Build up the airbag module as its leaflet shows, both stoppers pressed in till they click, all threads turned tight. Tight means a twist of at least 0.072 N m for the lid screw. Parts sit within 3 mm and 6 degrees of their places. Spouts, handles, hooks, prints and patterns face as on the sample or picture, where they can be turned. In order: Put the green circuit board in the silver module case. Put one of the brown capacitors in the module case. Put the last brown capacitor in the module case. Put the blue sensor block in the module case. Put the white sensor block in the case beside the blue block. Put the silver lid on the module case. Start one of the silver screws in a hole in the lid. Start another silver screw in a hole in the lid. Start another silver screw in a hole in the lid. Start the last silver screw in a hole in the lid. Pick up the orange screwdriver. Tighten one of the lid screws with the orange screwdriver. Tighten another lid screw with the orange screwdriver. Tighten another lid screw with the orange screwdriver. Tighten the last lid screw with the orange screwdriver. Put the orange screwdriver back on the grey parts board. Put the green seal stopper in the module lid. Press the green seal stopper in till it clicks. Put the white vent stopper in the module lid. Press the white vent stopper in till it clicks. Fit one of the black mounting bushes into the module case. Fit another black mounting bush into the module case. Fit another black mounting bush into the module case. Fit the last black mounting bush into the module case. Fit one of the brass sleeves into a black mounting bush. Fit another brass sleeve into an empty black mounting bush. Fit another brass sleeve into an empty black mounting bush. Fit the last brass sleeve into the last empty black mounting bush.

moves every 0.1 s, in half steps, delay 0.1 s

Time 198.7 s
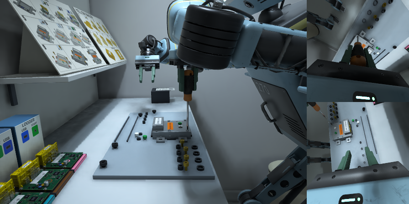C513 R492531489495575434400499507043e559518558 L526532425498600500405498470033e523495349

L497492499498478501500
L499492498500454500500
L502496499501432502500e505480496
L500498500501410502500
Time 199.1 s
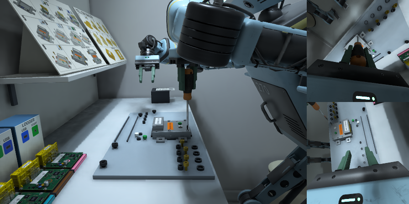C513 R491531489495575434400500507043e559518558 L526531424498600500412498453033e523493349

L500498500503398501500
L499500498502392499500e507478495
L501500497502390499500
L502498499500392500500
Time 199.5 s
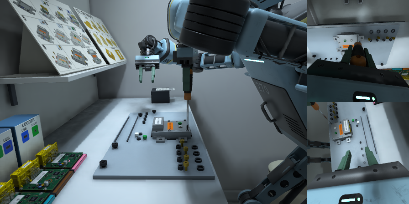C513 R491531489495575434400500507043e559518558 L526531424498600500467499406033e524489348

L502500499500392500500e507476497
L500500500501390502500
L500498500503392501500e510474492
L502498499502392499500
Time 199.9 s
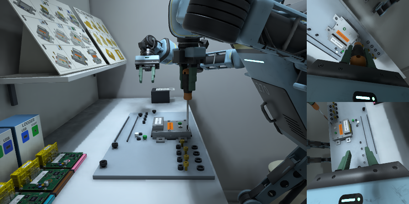C513 R491531489495575434400500507043e559518558 L526531424498600499548501412033e526484347

L502500499502390499500
L503500501500390500500e511470500
L503500501500392500500
L501498502501390502500
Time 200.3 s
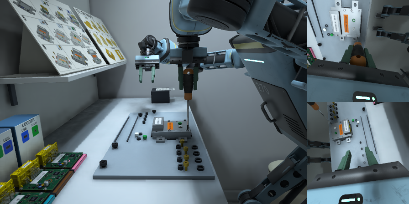C513 R491531489495575434400500507043e559518558 L526531424498600499599502486033e528478346

L500500500503390501500e513474500
L501500502503390501500
L501498502502390499500e514470503
L501498502502390499500
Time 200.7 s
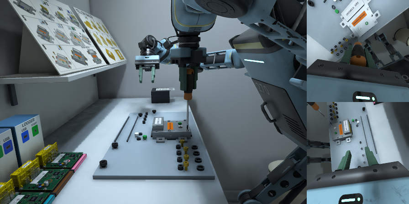C513 R491531489495575434400500507043e559518558 L526531424498600500577502564033e531473347

L500500500500390500500
L500500500500390500500e517468506
L499498503503394501500
L501498502503404501500e499502498
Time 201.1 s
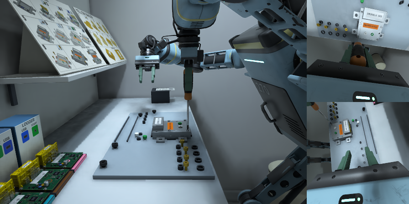C513 R491531489495575434400500507043e559518558 L526531424498600499514501599033e534466348

L500500500500422500500e486524497
L497508499500454500500
L498512501
hold
